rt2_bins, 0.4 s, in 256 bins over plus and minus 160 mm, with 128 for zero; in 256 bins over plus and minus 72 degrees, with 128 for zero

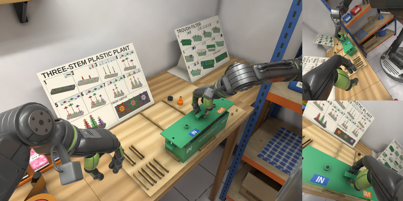R 413 -217 132, 0 -1 -100, 99 -15 0, 11, tips 11 31 124, 24 55 126, 6 58 125, -10 43 56, -22 42 51. L 388 183 201, -1 0 -100, -1 100 0, 20, tips 15 -30 124, 24 -64 126, 6 -65 126, -10 -40 66, -21 -39 60. Base. Camera 110 300 614, 59 -54 -60, -67 -74 0

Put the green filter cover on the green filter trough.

0 128 128 128 128 128 125 255 128 128 128 128 128 128 128 128 128 128 128 128 128 128 128 128 128 128 128 128 128 203 128 128 128 128 128 128 128 128 128 128 128 128 128 128 128 128 128 128
